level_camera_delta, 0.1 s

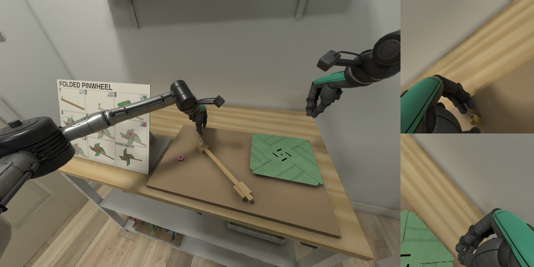R 318 263 385, -1 100 0, 3 0 100, 0, tips 15 41 124, 24 50 125, 7 50 125, -10 41 60, -21 40 55. L -24 381 496, 0 100 -1, -24 -1 -97, 28, tips 15 -25 124, 24 -68 125, 6 -69 125, -10 -41 65, -21 -39 59. Base. Head 17 26. Camera 439, -5 64 77, 100 7 0

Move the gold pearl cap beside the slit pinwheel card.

R500500500t500503499i499498499m500497499r500500500l500500500 L500516500500500500499t500500500i500500500r500500500l500500499 B500500500
